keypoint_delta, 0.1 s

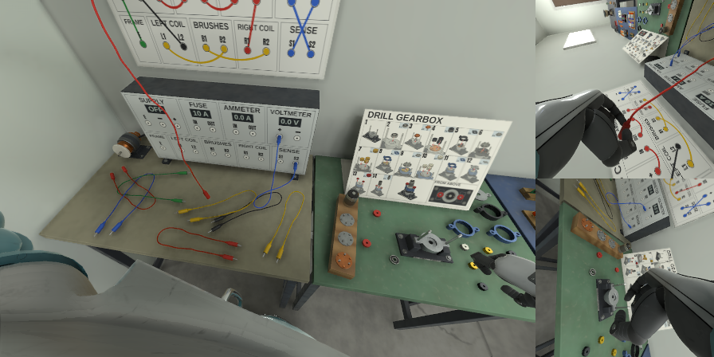R 468 455 104, 35 92 19, -47 0 88, 11, tips 18 28 106, 17 66 108, 6 43 74. L -271 47 446, -3 49 87, -100 0 -3, 2, tips 17 -34 106, 18 -57 108, 7 -45 62. Base. Head 21 51. Camera 617, 0 77 64, 100 0 0

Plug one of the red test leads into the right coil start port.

R500500500502500496498500504t500500500i500500499m500500500 L500500500505500500496500500t500495498i501506497m500500500 B500500500
